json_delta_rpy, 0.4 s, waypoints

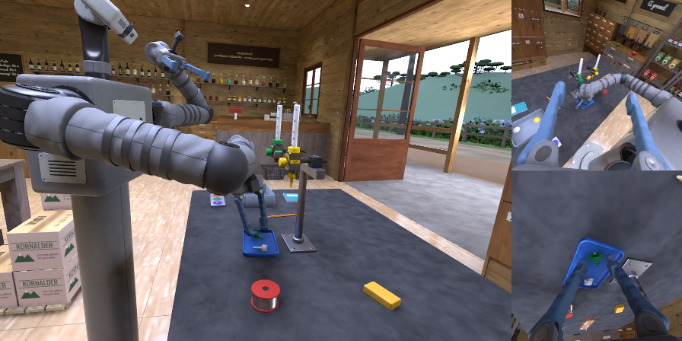R 466 32 37, 27 -20 -94, 77 64 8, 39. L 210 236 518, 70 -63 -33, -63 -77 12, 124. Camera 473 -747 400, -2 97 -22, 100 3 4

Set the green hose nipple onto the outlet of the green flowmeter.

{"right": {"position": {"x": -0.2, "y": -0.1, "z": -16.6}, "rotation": {"roll": 0.1, "pitch": 0.0, "yaw": 0.0}}, "left": {"position": {"x": 0.1, "y": 0.0, "z": 0.0}}}
